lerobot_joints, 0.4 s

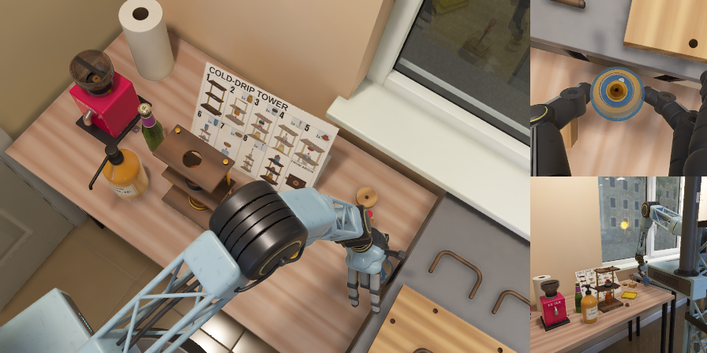R joints 0 58 -5 94 122 -23 24, 815 -160 118, 21 -41 -88, -89 -46 0, 59, tips 0 -44 176, 30 107 170, 0 39 178, -30 107 170. Torso joints 715. Base. Camera 364 -162 1505, 26 27 -93, 77 -64 3
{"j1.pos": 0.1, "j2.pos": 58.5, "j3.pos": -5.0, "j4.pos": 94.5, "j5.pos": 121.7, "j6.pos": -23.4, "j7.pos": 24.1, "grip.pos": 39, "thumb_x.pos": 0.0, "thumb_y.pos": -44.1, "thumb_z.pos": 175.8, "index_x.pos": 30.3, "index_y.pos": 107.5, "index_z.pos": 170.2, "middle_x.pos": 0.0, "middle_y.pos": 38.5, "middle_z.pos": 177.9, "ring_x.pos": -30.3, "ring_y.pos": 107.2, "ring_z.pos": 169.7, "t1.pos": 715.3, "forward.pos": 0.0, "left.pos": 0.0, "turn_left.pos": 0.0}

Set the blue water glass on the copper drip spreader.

{"j1.pos": -2.6, "j2.pos": 52.5, "j3.pos": -5.0, "j4.pos": 100.9, "j5.pos": 119.0, "j6.pos": -22.2, "j7.pos": 24.5, "grip.pos": 29, "thumb_x.pos": 0.0, "thumb_y.pos": -31.4, "thumb_z.pos": 173.8, "index_x.pos": 30.3, "index_y.pos": 101.6, "index_z.pos": 173.6, "middle_x.pos": 0.0, "middle_y.pos": 20.2, "middle_z.pos": 173.8, "ring_x.pos": -30.3, "ring_y.pos": 97.6, "ring_z.pos": 175.6, "t1.pos": 715.5, "forward.pos": 0.1, "left.pos": 0.0, "turn_left.pos": 0.0}
